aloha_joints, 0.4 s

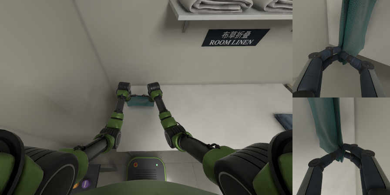R joints -19 23 78 2 -102 20, 662 -46 1024, 61 1 -79, 79 -3 61, 0, tips 0 -5 141, 12 11 146, -12 10 145. L joints -7 20 82 -1 -104 7, 668 160 1024, 61 1 -79, -79 3 -61, 0, tips 0 5 141, 12 -8 144, -12 -11 146. Torso joints 807. Base. Head 0 55. Camera 108 1 1802, 57 0 -82, 0 -100 0
[-0.130, 0.354, 1.428, -0.024, -1.820, 0.114, 0.00, 0.000, 0.005, 0.141, 0.012, -0.008, 0.144, -0.012, -0.011, 0.146, -0.328, 0.403, 1.354, 0.040, -1.779, 0.349, 0.00, 0.000, -0.005, 0.141, 0.012, 0.011, 0.146, -0.012, 0.010, 0.145, 0.807, 0.000, 0.000, 0.000, 0.001, 0.958]

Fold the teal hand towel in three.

[-0.134, 0.317, 1.464, -0.029, -1.816, 0.117, 0.00, 0.000, -0.014, 0.129, 0.012, 0.010, 0.135, -0.012, 0.010, 0.136, -0.335, 0.364, 1.392, 0.037, -1.770, 0.355, 0.00, 0.000, 0.014, 0.129, 0.012, -0.010, 0.135, -0.012, -0.010, 0.135, 0.807, 0.000, 0.000, 0.000, -0.002, 0.958]
